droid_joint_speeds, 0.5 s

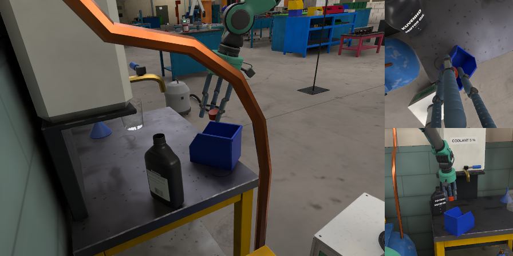R joints -55 2 67 61 -1 34 -51, 488 643 967, 17 23 -96, 94 26 23, 46. Torso joints 163. Camera -114 1099 1277, 76 -48 -43, -56 -83 -6

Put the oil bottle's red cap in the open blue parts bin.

[0.02, -0.18, 0.25, 0.12, -0.58, -0.24, 0.99, 0.65, 0.000]
